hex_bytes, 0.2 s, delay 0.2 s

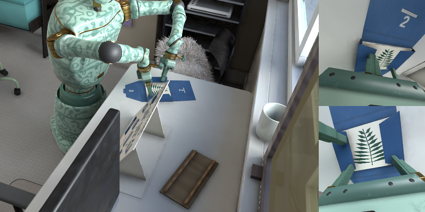R 35 1033 1354, 25 97 9, 15 5 -99, 109. L 107 1029 1428, -22 93 -29, 19 -25 -95, 0. Base. Camera 1065, 6 65 76, 100 -9 0

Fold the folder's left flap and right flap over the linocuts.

8008008008008008000007E168A7CF800800800FCE800800800
